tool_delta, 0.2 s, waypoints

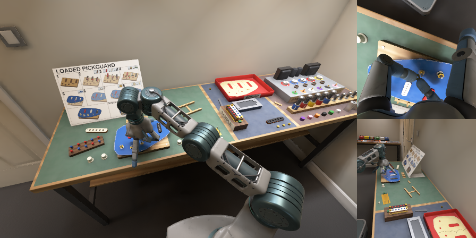R -158 577 447, 3 99 10, -98 1 19, 6, tips 0 -12 127, 122 0 140, 0 13 127, -120 0 142. Base. Head -3 44. Camera 618, 0 69 72, 100 0 0

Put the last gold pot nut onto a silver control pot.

R502514499499499500494t500503498i500500500m500496497r500500501 B500500500 E500500
